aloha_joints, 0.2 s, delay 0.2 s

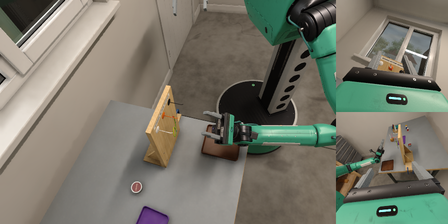R joints 64 33 -39 134 -105 71 29, 454 -3 432, 32 83 -45, 90 -42 -14, 110. L joints -9 50 -8 111 -120 -50 7, 543 423 286, 68 -7 73, -42 -86 30, 60. Torso joints 638. Camera 673 774 945, -2 -56 -83, -96 26 -15
[-0.160, 0.877, -0.143, 1.932, -2.098, -0.873, 0.117, 0.54, 1.121, 0.574, -0.676, 2.338, -1.831, 1.246, 0.508, 1.00, 0.638]

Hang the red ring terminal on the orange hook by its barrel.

done
